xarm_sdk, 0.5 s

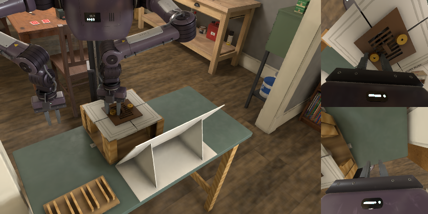R 394 -231 162, 0 1 -100, 15 -99 -1, 23. L 372 5 158, 0 0 -100, 37 93 0, 36. Base. Camera 1190 -80 846, -73 27 -62, 28 96 8
right.set_servo_cartesian([393.8, -231.0, 162.1, -179.6, 0.2, 8.9])
right.set_gripper_position(180)
left.set_servo_cartesian([371.6, 4.8, 157.9, 179.8, -0.1, 158.1])
left.set_gripper_position(281)
base.move(0.0, 0.0, 0.0)

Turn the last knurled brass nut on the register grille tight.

right.set_servo_cartesian([394.0, -231.0, 162.0, -179.7, 0.1, 8.9])
left.set_servo_cartesian([371.8, 4.7, 157.6, 180.0, -0.1, 117.3])
left.set_gripper_position(194)
base.move(0.0, -0.1, 0.0)
